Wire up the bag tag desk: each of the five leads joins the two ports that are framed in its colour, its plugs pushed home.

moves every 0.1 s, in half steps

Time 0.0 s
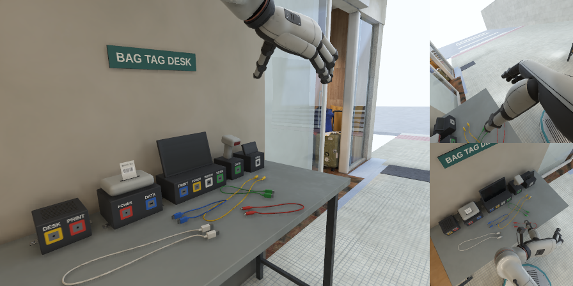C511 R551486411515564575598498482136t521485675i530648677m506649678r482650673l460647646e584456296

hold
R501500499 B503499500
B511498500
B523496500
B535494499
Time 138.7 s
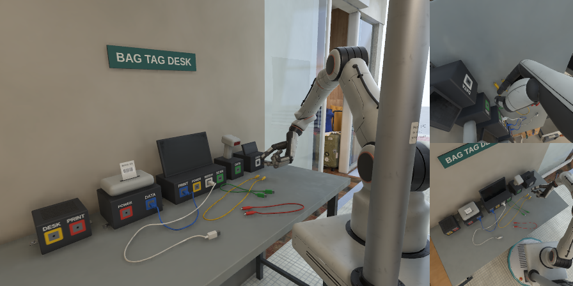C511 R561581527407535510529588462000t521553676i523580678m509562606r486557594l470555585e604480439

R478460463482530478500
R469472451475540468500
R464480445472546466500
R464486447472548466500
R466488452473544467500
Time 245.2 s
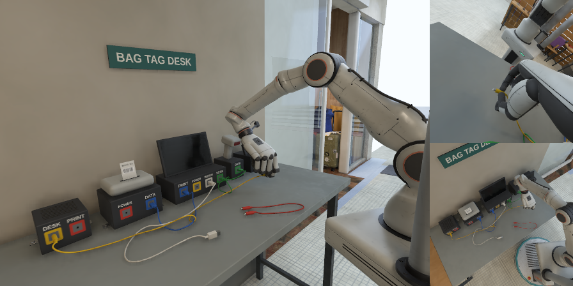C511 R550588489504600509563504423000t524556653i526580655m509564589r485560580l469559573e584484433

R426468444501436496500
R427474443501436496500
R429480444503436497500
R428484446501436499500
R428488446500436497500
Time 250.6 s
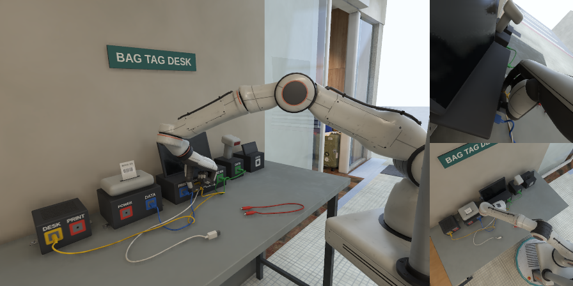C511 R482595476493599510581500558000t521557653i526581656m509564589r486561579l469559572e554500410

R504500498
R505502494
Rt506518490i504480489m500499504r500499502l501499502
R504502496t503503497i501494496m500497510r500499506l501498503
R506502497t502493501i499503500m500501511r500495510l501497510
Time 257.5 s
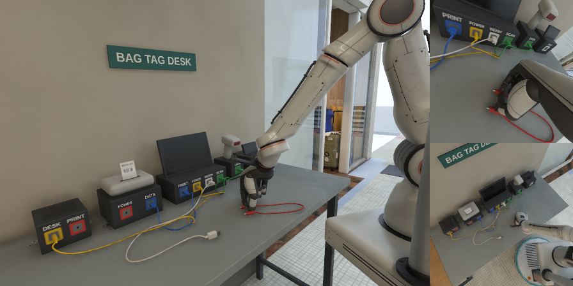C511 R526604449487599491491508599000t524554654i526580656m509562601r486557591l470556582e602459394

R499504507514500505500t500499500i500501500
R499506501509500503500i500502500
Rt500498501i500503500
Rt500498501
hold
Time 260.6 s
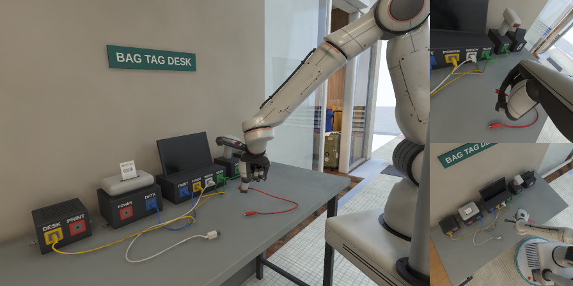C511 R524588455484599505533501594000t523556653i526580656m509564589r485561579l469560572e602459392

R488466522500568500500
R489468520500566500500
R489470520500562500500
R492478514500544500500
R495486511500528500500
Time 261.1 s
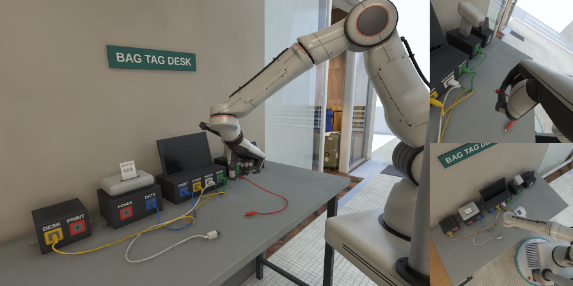C511 R521580460488598513576501565000t523556653i526580656m509564589r485561579l469560572e589465396

R499496507500514500500
hold
hold
hold
hold
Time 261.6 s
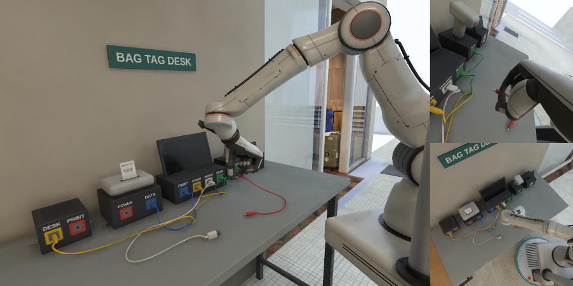C511 R521579462490599514582501558000t523556653i526580656m509564589r485561579l469560572e587466397

Rt507525485
B499502500
B496508500
R501500499 B492518500
B488528500
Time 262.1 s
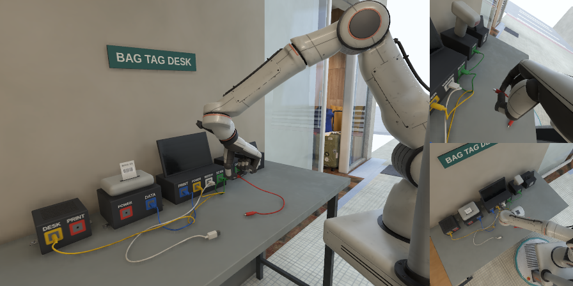C511 R518579459489599513582501558000t524555653i526579656m509564589r485561579l469560572e584466395

B485536500
B481543499
B478549499
B476556500
B475559500
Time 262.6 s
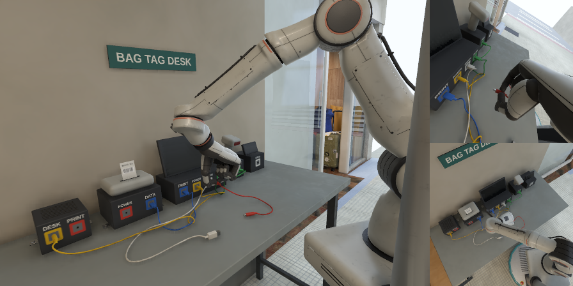C511 R496579443489598514582501558000t524555653i526579656m509564589r485561579l469560572e563466379

B473561499
B473561499
B474560500
B474560500
B475556500
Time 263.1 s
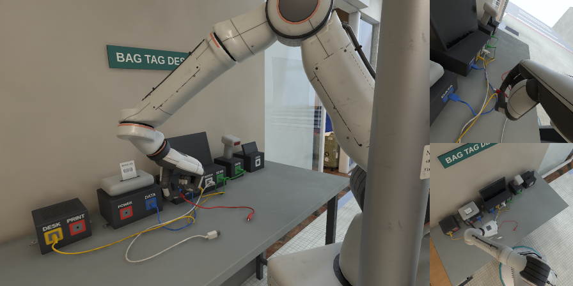C511 R467579422490599514582501558000t524555653i526579656m509564589r485561579l469560572e534466357

B477551500
B481545500
B484538500
B487529500
B491520499
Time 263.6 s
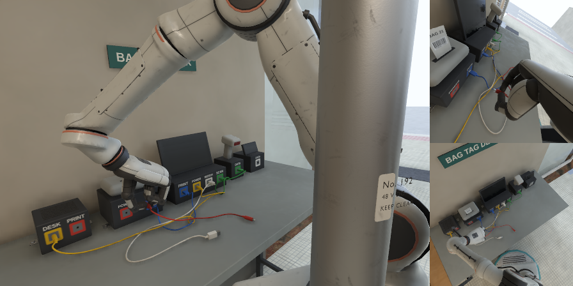C511 R447579407490599514582500557000t524555653i526579656m509564589r485561579l469560572e514466342

B496510499
hold
hold
hold
hold
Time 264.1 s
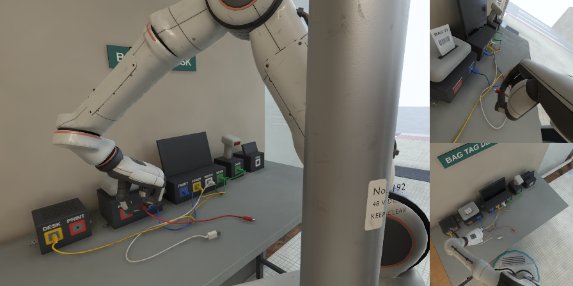C511 R446579405490599514582501557000t524555653i526579656m509564589r485561579l469560572e512466341

R500510503
R496524507
R489546514
R486560517
R489550514
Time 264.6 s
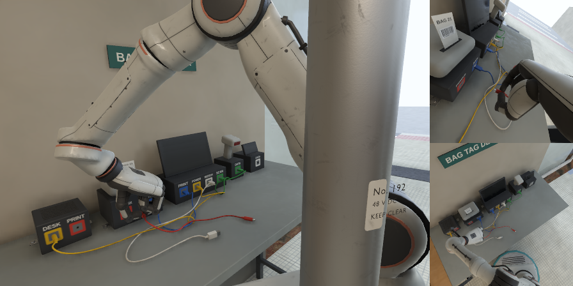C511 R443588408490599514582500557000t524555653i526579656m509564589r485561579l469560572e506469344

R493528507
R497510503500498500500
hold
hold
hold
hold
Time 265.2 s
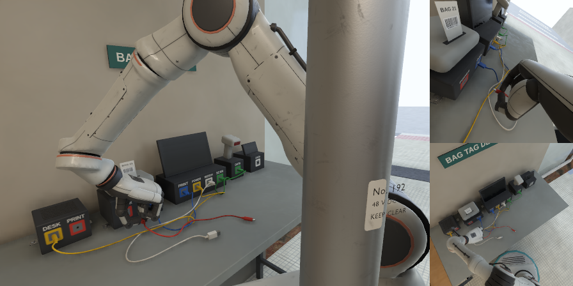C511 R442591409490599513582500558000t524555653i526579656m509564589r485561579l469560572e504471345

R486508515
R470516529503500500500
R456518544
R451512553
R458506548
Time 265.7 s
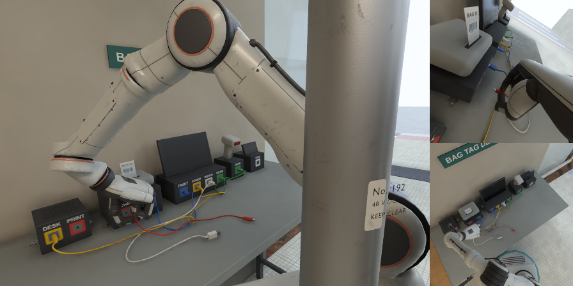C511 R433594418491599514582499558000t524555653i526579656m509564589r485561579l469560572e496478350

R470502535
R481500523
R488500516
R493498510
R496498507
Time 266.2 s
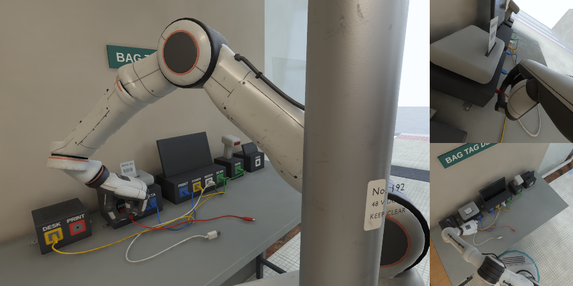C511 R428595424491599514582499558000t524555653i526579656m509564589r485561579l469560572e492483353

R496500507
R496500507
hold
hold
hold
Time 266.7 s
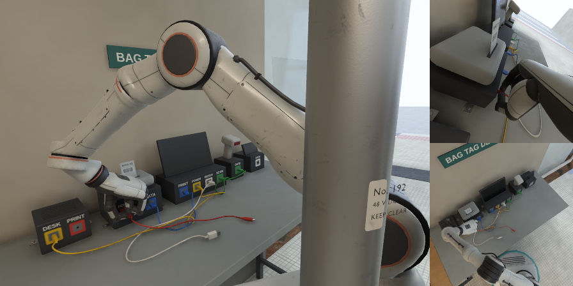C511 R427595425490598515582499558000t524555653i526579656m509564589r485561579l469560572e491484353

R495498509
R489496514
R486496517
R485496519
R486496517t506525485i505476484
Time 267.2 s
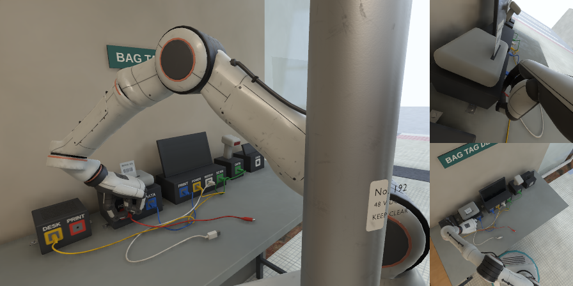C511 R426595427491598514582499557000t522556653i526580656m509564589r485561579l469560572e490486354

hold
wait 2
R495496506
R499498501
R501498499
R504500496t505519490i503481489
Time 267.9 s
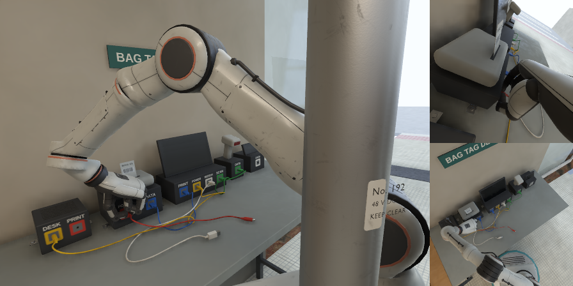C511 R426595427490598515582499558000t522556653i527580656m509564589r485561579l469560572e490485354

R505500494t501507497i501493497
Rt499500500i499500500
Rt498499500i498501500
R504500496t499498499i499502499
R505500494t499498499i500502499
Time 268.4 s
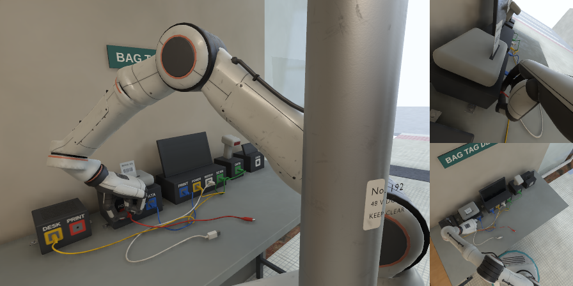C511 R426595426490598515582500558000t522553654i526582656m509564589r485561579l469560572e491485354

R505498494t500497499i500503499
R504492496t500498500i500502500
R507484496500496500500m500499502r500499502l500499502
R518470490501486499500t502498501i500500501m500499508r501499502l499500504
R531458488506474497500t503502501i500499501m500498516r501496514l501496512
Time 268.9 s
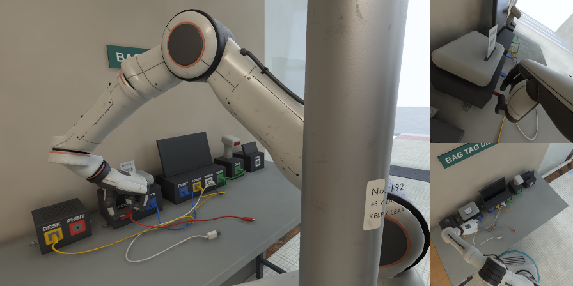C511 R429590424490598515577498564002t523550654i526584656m509563595r486560582l468559575e494481352

R544460492507454493500t502500501i499499501
R552476497507436487500t502506498i500495498m500500506r500499508l502498506
R558486500508430486500t501501500i500498500m500500502r499500503l501500502
R559490501507430487500t501503499i501496498m500501500r499500500l501500500
R562492504505430489500t501508497i502491496m500500497r500500497l500500497
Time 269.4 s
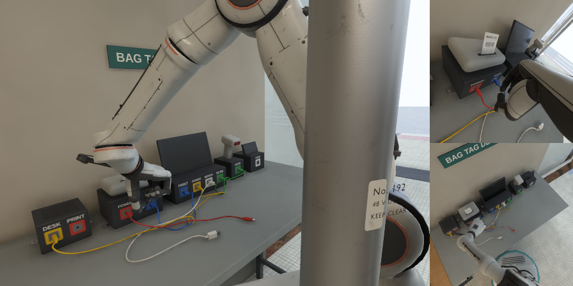C511 R442585424491598515532489594000t525554653i526582656m509562605r486557593l470556584e516464344

R567494505504430490500t500500501i500499499m500500501r500500501l500499500
R574494503503430491500t500504499i500495499m500500498r500501498l500500498
R575494505501432493500t499495502i499504503m500500502r500500502l500500502
R579494506500436494500t499496502
R577494506500440494500r500500502
